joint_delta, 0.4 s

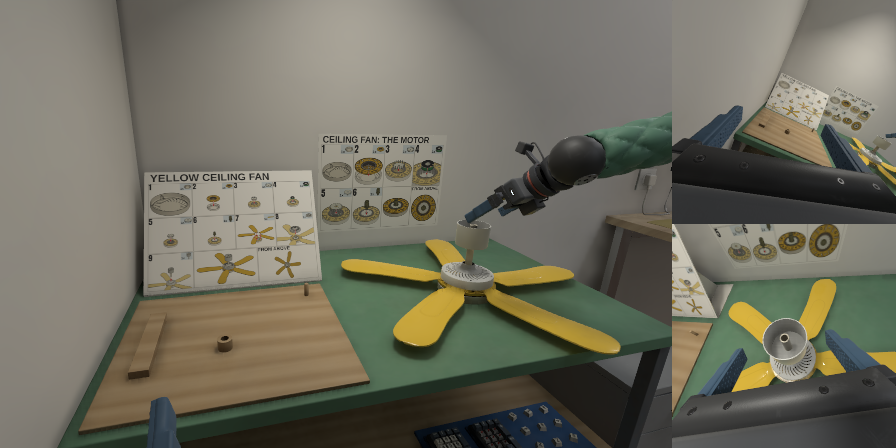R joints 74 97 -95 136 25 -53 -101, 580 -524 210, 74 -17 -65, -23 -97 0, 110. L joints -23 -3 21 144 -109 48 -40, 508 285 213, 91 -41 8, -42 -89 20, 110. Torso joints 757. Base. Camera 277 292 416, 66 -69 -29, -72 -69 3

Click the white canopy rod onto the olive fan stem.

R522538583537682448392500 L501500499500498500501500 B500500500
